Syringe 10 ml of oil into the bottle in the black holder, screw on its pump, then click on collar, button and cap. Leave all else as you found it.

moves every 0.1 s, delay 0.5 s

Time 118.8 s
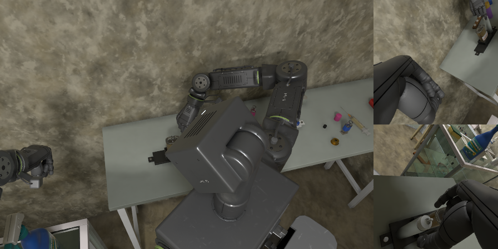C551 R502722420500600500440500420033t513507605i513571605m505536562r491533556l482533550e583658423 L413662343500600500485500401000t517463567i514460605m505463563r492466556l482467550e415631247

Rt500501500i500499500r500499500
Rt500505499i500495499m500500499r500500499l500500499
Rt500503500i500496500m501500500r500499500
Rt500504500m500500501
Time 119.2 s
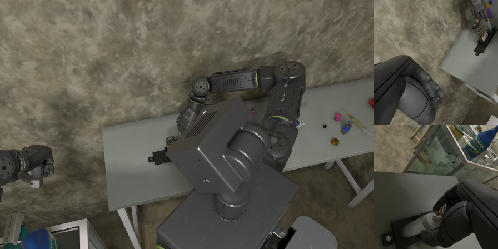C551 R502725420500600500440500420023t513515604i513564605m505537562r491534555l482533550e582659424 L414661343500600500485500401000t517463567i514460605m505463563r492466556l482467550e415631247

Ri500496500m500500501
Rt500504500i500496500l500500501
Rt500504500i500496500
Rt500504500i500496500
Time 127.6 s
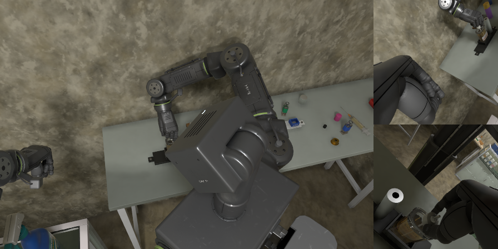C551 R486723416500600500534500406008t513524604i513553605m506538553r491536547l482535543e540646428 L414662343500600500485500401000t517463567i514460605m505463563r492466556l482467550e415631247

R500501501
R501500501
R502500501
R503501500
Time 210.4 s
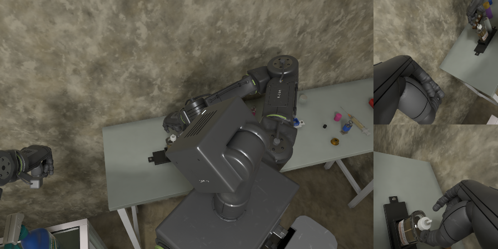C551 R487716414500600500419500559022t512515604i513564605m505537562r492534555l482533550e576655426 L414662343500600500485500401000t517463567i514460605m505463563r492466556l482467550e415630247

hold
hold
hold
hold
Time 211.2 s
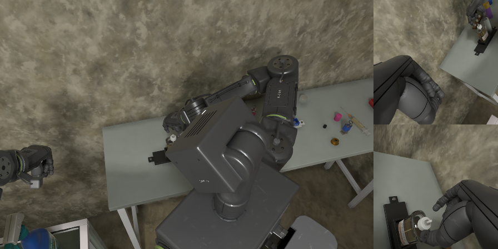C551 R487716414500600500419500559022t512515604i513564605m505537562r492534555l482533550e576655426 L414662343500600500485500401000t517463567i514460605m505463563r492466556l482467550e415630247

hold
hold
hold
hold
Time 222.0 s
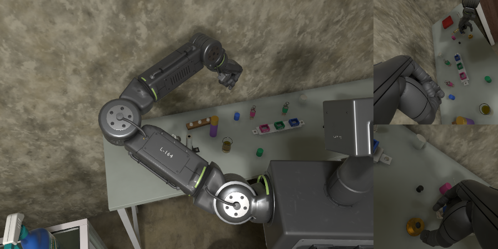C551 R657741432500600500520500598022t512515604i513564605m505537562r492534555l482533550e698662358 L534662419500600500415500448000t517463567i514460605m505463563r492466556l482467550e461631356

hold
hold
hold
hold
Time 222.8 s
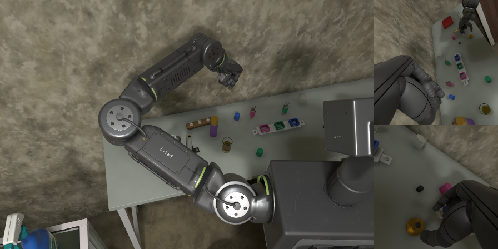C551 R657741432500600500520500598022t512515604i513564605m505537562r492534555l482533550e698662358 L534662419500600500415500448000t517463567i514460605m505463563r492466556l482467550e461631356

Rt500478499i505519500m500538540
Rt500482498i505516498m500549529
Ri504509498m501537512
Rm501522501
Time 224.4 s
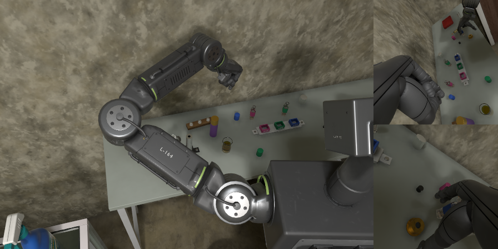C551 R657741432500600500520500598080t512490603i520589604m505589605r492534555l482533550e698662358 L534662419500600500415500448000t517463567i514460605m505463563r492466556l482467550e461631356

hold
hold
hold
hold
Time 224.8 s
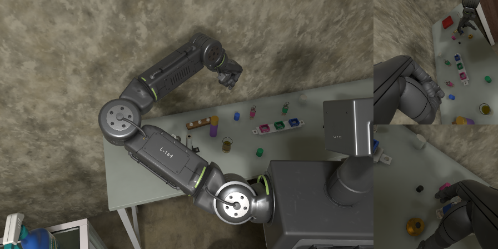C551 R657741432500600500520500598080t512490603i520589604m505589605r492534555l482533550e698662358 L534662419500600500415500448000t517463567i514460605m505463563r492466556l482467550e461631356

hold
hold
hold
hold
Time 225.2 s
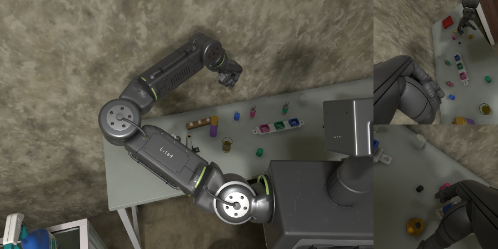C551 R657741432500600500520500598080t512490603i520589604m505589605r492534555l482533550e698662358 L534662419500600500415500448000t517463567i514460605m505463563r492466556l482467550e461631356

hold
hold
hold
hold
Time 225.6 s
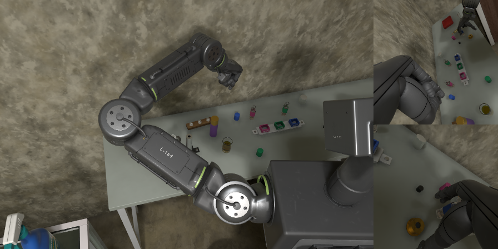C551 R657741432500600500520500598080t512490603i520589604m505589605r492534555l482533550e698662358 L534662419500600500415500448000t517463567i514460605m505463563r492466556l482467550e461631356

hold
hold
hold
hold
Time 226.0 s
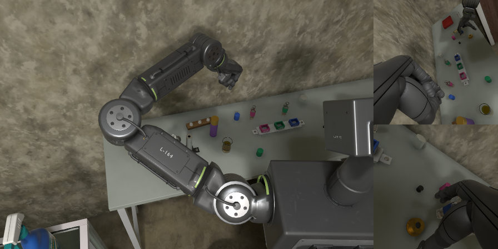C551 R657741432500600500520500598080t512490603i520589604m505589605r492534555l482533550e698662358 L534662419500600500415500448000t517463567i514460605m505463563r492466556l482467550e461631356

hold
hold
hold
hold
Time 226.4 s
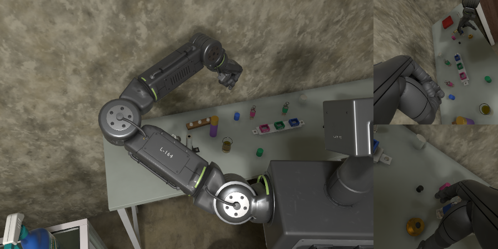C551 R657741432500600500520500598080t512490603i520589604m505589605r492534555l482533550e698662358 L534662419500600500415500448000t517463567i514460605m505463563r492466556l482467550e461631356

hold
hold
hold
R499510498t500504501i500496501m500496500
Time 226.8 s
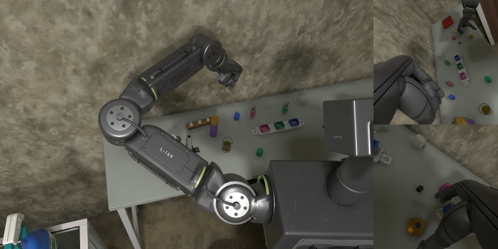C551 R657741432500600500520500598080t512490603i520589604m505589605r492534555l482533550e698662358 L534662419500600500415500448000t517463567i514460605m505463563r492466556l482467550e461631356

R498519498t500509501i500490501m500490500
R498524498t500514501i500487501m500488500
R498522499t500513500i500489500m500488500
R499517499t500511500i500490500m500488500
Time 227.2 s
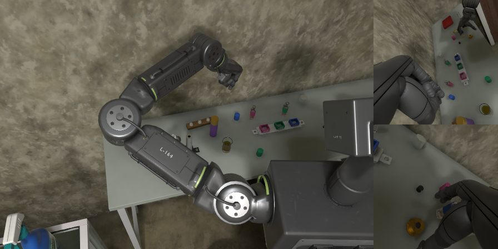C551 R657741432500600500520500598080t512490603i520589604m505589605r492534555l482533550e698662358 L534662419500600500415500448000t517463567i514460605m505463563r492466556l482467550e461631356

R499513499500500500500t500501500i500501500m500499500
Rt501508500i500496500m500495500
R500503499t500503500i500499500
Rt500504500m500495500
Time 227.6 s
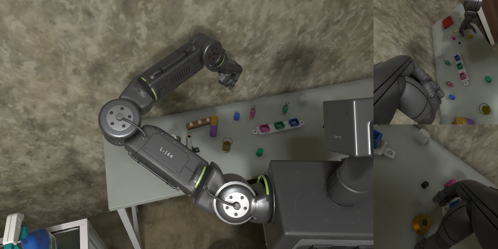C551 R657747432500600500520500598065t512501605i520577606m505579605r492534555l482533550e697665359 L534662419500600500415500448000t517463567i514460605m505463563r492466556l482467550e461631356

Rt500502500i500497500m500496500
Ri500497500
Ri500497500
Rt500505499m500497499
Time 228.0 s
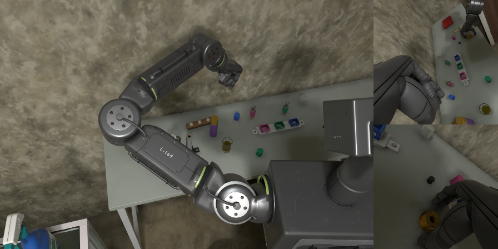C551 R657751432500600500520500598050t513509605i520572606m505572605r492534555l482533550e695667361 L534662419500600500415500448000t517463567i514460605m505463563r492466556l482467550e461631356

Rt501513498i500494499m500493498r500500498l500500498
Rt500499500i500499500m500501500r500500501l500500501
Rm500502501r500500501l500500501
Rt499498501i500498500m500500501
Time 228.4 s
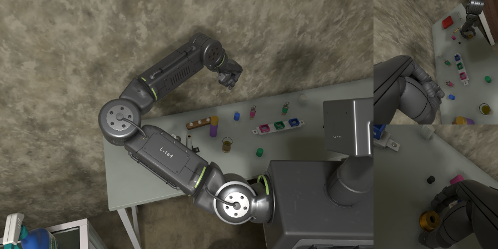C551 R657751432500600500520500598043t513512605i520569606m505567605r492534555l482533550e695667361 L534662419500600500415500448000t517463567i514460605m505463563r492466556l482467550e461631356

Rt500504500i500494499m500495500
Rt500505500i500494500
Rt500505500i500495500m500495500
Rt500504500i500496500m500495500
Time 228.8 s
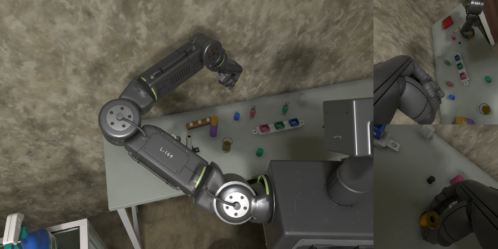C551 R657751432500600500520500598035t513517604i520565605m505564605r492534555l482533549e695667361 L534662419500600500415500448000t517463567i514460605m505463563r492466556l482467550e461631356

Rt500504500i500495500m500495500
Rt500504500i500495500m500495500
Rt500504500i500495500m500495500
Rt500499500m500501500
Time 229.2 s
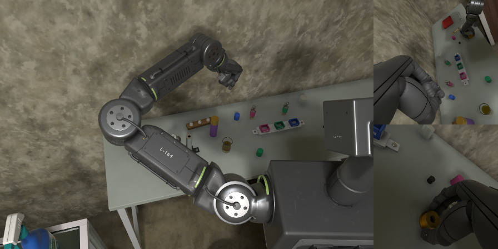C551 R657751432500600500520500598030t513518604i520561605m505561605r492534556l482533550e695667361 L534662419500600500415500448000t517463567i514460605m505463563r492466556l482467550e461631356

Rt500507498m500498499r500500499l500500499
Rt501515495i499495498m500494497r500500497l500500498
Rt502519495i499493498m500492497
Rt501513497i499494498m500493498l501500498
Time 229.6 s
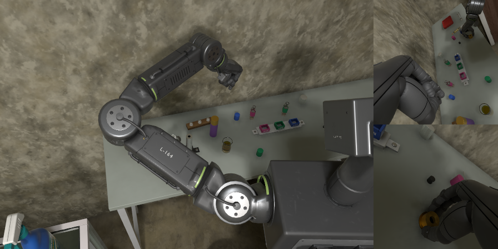C551 R657751432500600500520500598022t513521605i520555606m505556605r492534556l482533550e695667361 L534662419500600500415500448000t517463567i514460605m505463563r492466556l482467550e461631356

Rr500500498l501500498
Ri498493498r500500498
Rt501513496m499493497r500500498l500500498
Rt502514496r500500498l500500498
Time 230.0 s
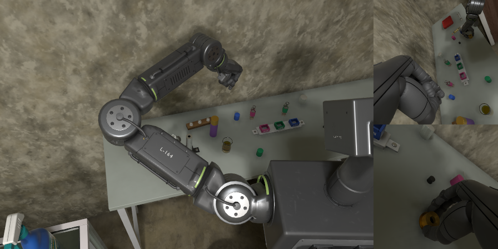C551 R657751432500600500520500598019t513523604i520555605m505556605r492534554l482533549e695667361 L534662419500600500415500448000t517463567i514460605m505463563r492466556l482467550e461631356

Rr500500498
Rt502515496r500500498l500500498
Rt501515495r500500498
hold
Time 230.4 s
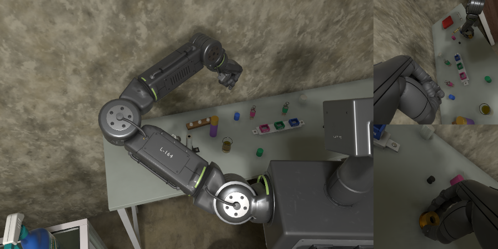C551 R657751432500600500520500598019t513523604i520554605m506555605r492534552l483533547e695667361 L534662419500600500415500448000t517463567i514460605m505463563r492466556l482467550e461631356

hold
hold
Rt500514496i499492497m500493497r499501499l500501499
hold
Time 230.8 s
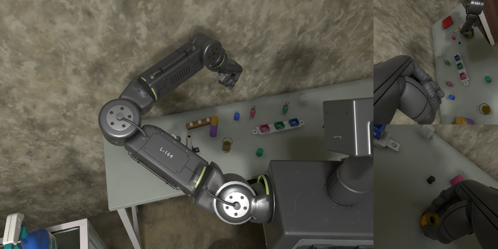C551 R657751432500600500520500598019t514523604i519555605m505555605r492534549l482533545e695667361 L534662419500600500415500448000t517463567i514460605m505463563r492466556l482467550e461631356

hold
hold
hold
Ri499493498r500501499l500501500
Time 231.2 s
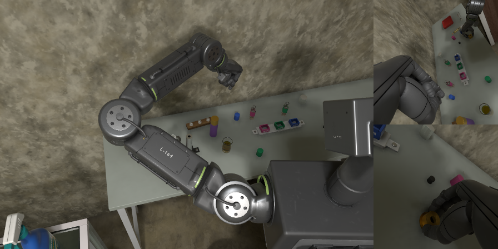C551 R657751432500600500520500598019t514524604i519555605m505555605r492533548l482533544e695667361 L534662419500600500415500448000t517463567i514460605m505463563r492466556l482467550e461631356

hold
hold
hold
hold
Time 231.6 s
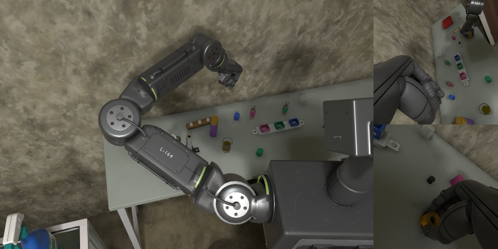C551 R657751432500600500520500598019t513523604i520554605m504555605r491534548l482534543e695667361 L534662419500600500415500448000t517463567i514460605m505463563r492466556l482467550e461631356

hold
hold
hold
hold
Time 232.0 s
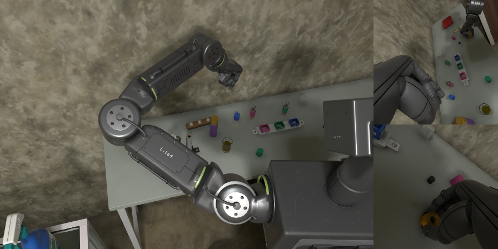C551 R657751432500600500520500598019t513523604i520554605m504555605r491535547l482535543e695667361 L534662419500600500415500448000t517463567i514460605m505463563r492466556l482467550e461631356

hold
hold
hold
hold
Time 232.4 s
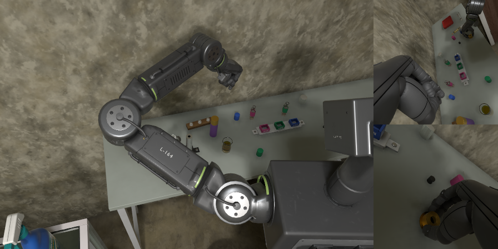C551 R657751432500600500520500598019t513523604i520554605m504555605r491535547l482535543e695667361 L534662419500600500415500448000t517463567i514460605m505463563r492466556l482467550e461631356

hold
Rt499515496m501493498r500501500
hold
R500496499
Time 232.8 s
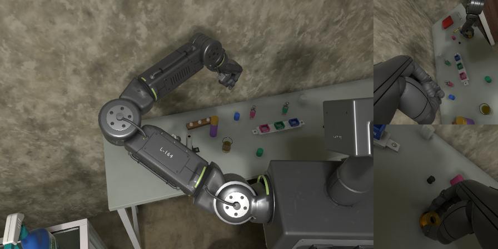C551 R657751432500600500520500598019t513523604i520554605m504555605r491535547l482535543e695667361 L534662419500600500415500448000t517463567i514460605m505463563r492466556l482467550e461631356

R499486499
R497473501t503515495e502488499
R490460506t503516495m499492497e500483503
R482452512t504516495e497479508
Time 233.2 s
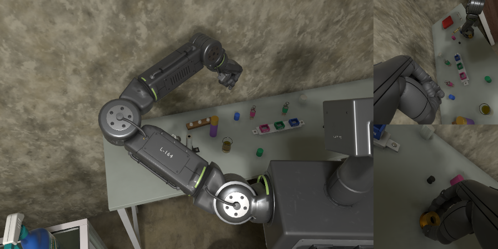C551 R657751432500600500520500598019t512523604i520554605m505555605r491536547l482535543e695667361 L534662419500600500415500448000t517463567i514460605m505463563r492466556l482467550e461631356

R474447517i499492498m499491496e492480515
R470445520499499500500t503516495e488479520
R468445522t502517495e484480523
R468447522e482478523
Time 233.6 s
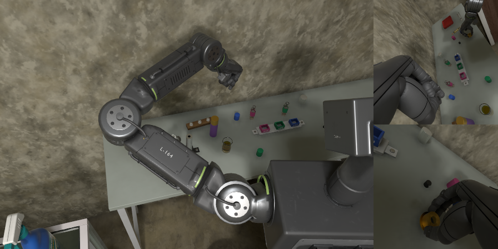C551 R656746432500600500520500598019t511523604i520554605m506556605r492536547l482535543e696666360 L534661419500600500415500448000t517463567i514460605m505463563r492466556l482467550e461631356

R470455520500499500500
R475466516
R484479510
hold
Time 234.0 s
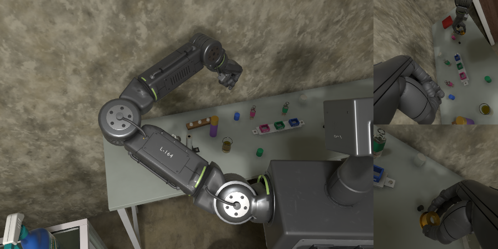C551 R648728438500600500520500598018t513523604i520554605m505555605r492536547l482535543e694659364 L534662419500600500415500447000t517463567i514460605m505463563r492466556l482467550e461630356

hold
hold
hold
hold
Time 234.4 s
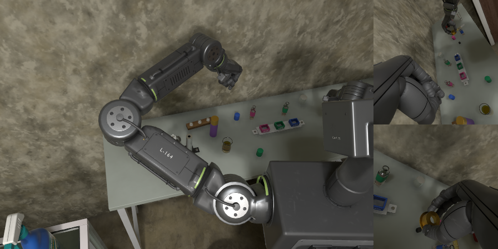C551 R638714445500600499519501598018t513524604i520554605m505555605r492536547l482535543e689652371 L533662419500600500415500448000t517463567i514460605m505463563r492466556l482467550e462631356

hold
Ri498491497
R500499499
hold
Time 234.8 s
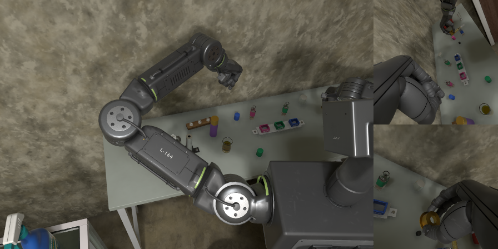C551 R637713446500600499519501598018t513524604i520554605m505555605r492536547l482535543e687651372 L534661419500600500415500448000t517463567i514460605m505463563r492466556l482467550e462631356

hold
B500500501
B499501507
B498502516
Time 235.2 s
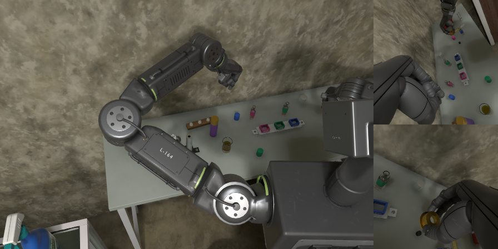C551 R637713446500600499519501598018t513523604i520554605m505555605r492536547l482535543e687651372 L534662419500600500415500448000t517463567i514460605m505463563r492466556l482467550e462631356

Rt501518494 B497503528
B497505538
B496506548
B495507557
